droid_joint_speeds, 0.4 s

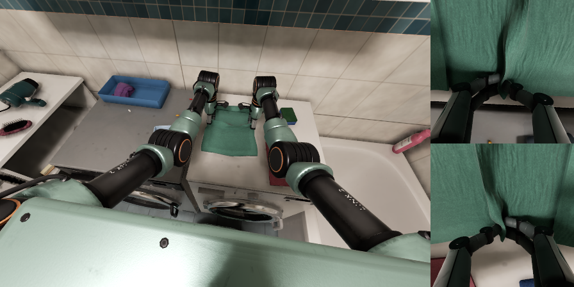R joints 52 -14 41 -8 -93 10, 647 -95 865, 0 1 -100, 100 1 0, 2, tips 0 -9 140, 12 10 143, -12 10 142. L joints 50 -13 45 -8 -94 9, 645 112 865, 1 -1 -100, -100 -1 -1, 0, tips 0 7 140, 12 -10 143, -12 -9 143. Torso joints 734. Base. Head 9 57. Camera 123 11 1482, 53 8 -84, 15 -99 0

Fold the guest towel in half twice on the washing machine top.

[0.00, 0.00, 0.00, 0.00, 0.00, 0.00, 1.00, 0.000, -0.020, 0.018, 0.000, 0.012, 0.010, 0.000, 0.016, 0.010, 0.01, 0.00, -0.02, 0.00, 0.01, 0.00, 1.00, 0.000, 0.040, 0.027, 0.000, -0.029, 0.017, 0.000, -0.029, 0.018, 0.001, 0.000, 0.000, 0.000, 0.00, 0.00]
